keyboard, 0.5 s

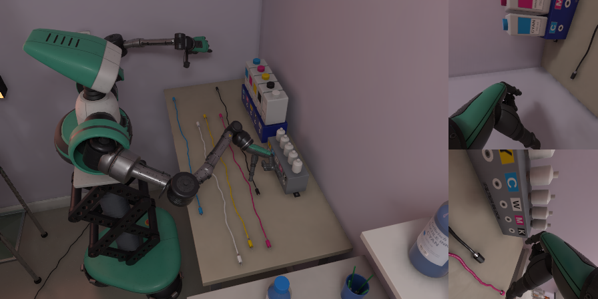R 155 1031 899, 13 67 -73, 99 0 17, 72, tips 15 -12 123, 15 105 124, 6 44 75, -10 40 66, -21 39 60. L -128 891 1621, -15 64 76, -98 -1 -18, 71, tips 15 12 123, 15 -104 124, 6 -44 75, -10 -40 66, -21 -39 60. Base. Camera 1138, 0 70 71, 100 1 0

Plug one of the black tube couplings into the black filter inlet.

R> d7 f21 x29 thumb 0 19 2 index 0 -26 1 L> d52 f80 w13 x28 thumb 0 -21 1 index 0 21 1
